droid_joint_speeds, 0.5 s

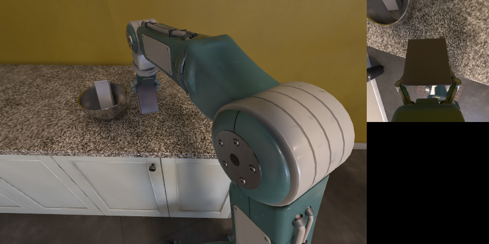R joints -24 13 84 0 62 11, 525 231 741, 33 15 -93, 24 -97 -7, 59. Base. Camera 28 150 1067, 71 -7 -70, -9 -100 0

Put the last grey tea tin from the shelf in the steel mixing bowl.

[0.01, 0.00, 0.00, 0.00, 0.00, -0.01, 0.29, 0.051, 0.214, -0.305]
